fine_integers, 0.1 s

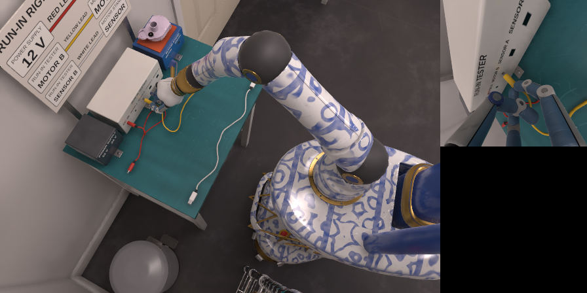R 664 -105 51, 65 14 -74, -75 23 -62, 14, tips 0 28 101, 7 5 145, -7 4 145. Base. Camera 291 287 1021, 11 -30 -95, -96 -29 -2
66387,-10541,5106,-15738,18879,-4347,1362,0,2770,10075,715,473,14454,-705,410,14462,0,0,0

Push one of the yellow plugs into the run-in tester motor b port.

66535,-10566,5282,-15719,18873,-4355,0,0,2764,10125,-192,242,13967,277,201,13992,22,-4,-2
